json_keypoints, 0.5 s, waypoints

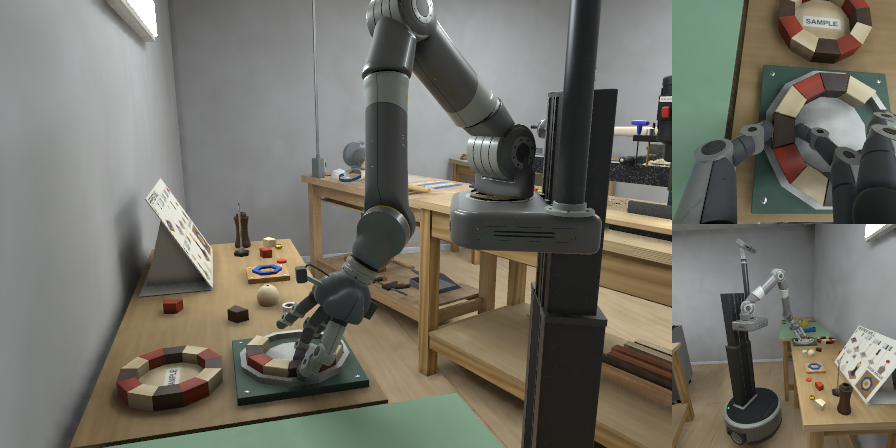R 409 414 928, 50 21 -84, 44 -90 4, 27, tips 0 -26 176, 30 116 164, 0 24 178, -30 113 166. Base. Camera 156 1220 1366, 22 -95 -22, -97 -22 -2
{"arm": {"points": [349.1, 388.5, 1028.8, 399.1, 434.9, 927.3, 419.9, 392.6, 929.1], "thumb": [0.0, -26.2, 175.7], "index": [30.3, 116.1, 164.4], "middle": [0.0, 24.3, 178.2], "ring": [-30.3, 113.2, 165.5]}, "base": [0.0, 0.0, 0.000]}

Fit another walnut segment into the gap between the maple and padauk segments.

{"arm": {"points": [349.4, 388.4, 1036.5, 395.3, 443.2, 934.6, 424.2, 384.3, 937.2], "thumb": [0.0, -36.5, 175.9], "index": [30.3, 120.1, 160.8], "middle": [0.0, 34.9, 178.3], "ring": [-30.3, 118.2, 162.0]}, "base": [-0.1, 0.0, 0.000]}
